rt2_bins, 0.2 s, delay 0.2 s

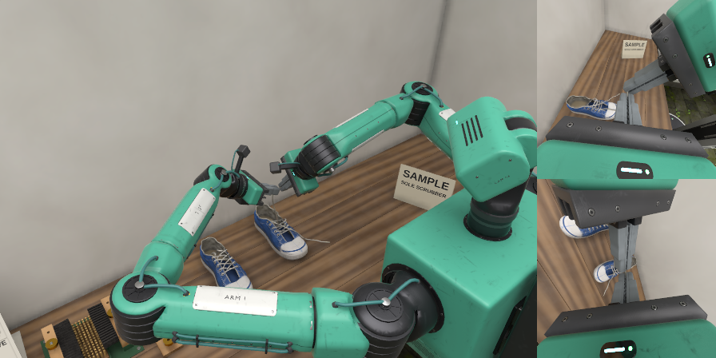R 563 78 354, 62 5 -78, 78 -11 61, 2. L 570 109 349, 0 -86 -51, -100 0 0, 1. Base. Camera -200 650 1073, 67 -46 -59, -58 -81 -3

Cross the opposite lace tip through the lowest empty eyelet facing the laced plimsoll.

0 128 124 128 128 128 128 206 128 128 128 128 128 128 255 128 128 128
